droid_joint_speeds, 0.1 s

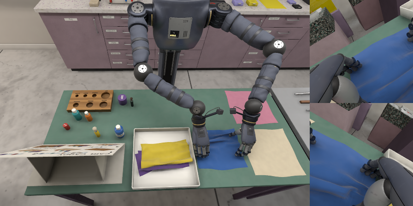R joints 67 0 -86 56 34 -54 76, 666 92 18, 4 20 -98, 100 -1 4, 80, tips 15 -1 124, 21 94 126, 4 95 125, -12 95 122, -28 96 107. L joints 81 45 -110 77 61 -27 58, 666 257 18, 4 -19 -98, -100 1 -4, 91, tips 15 6 125, 21 -100 126, 4 -100 125, -12 -100 122, -27 -97 106. Torso joints 742. Base. Camera 978 -198 826, -59 6 -80, 6 100 3

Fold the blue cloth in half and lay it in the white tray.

[0.00, 0.00, 0.00, 0.01, -0.01, -0.01, 0.01, 0.16, 0.000, 0.000, 0.000, 0.000, 0.000, 0.000, 0.000, 0.000, 0.000, 0.000, 0.000, 0.000, 0.000, 0.000, 0.000, 0.00, 0.01, 0.00, 0.01, -0.01, 0.00, 0.00, 0.00, 0.000, 0.000, 0.000, 0.000, 0.000, 0.000, 0.000, 0.000, 0.000, 0.000, 0.000, 0.000, 0.000, 0.000, 0.000, 0.000, 0.000, 0.000, 0.00]
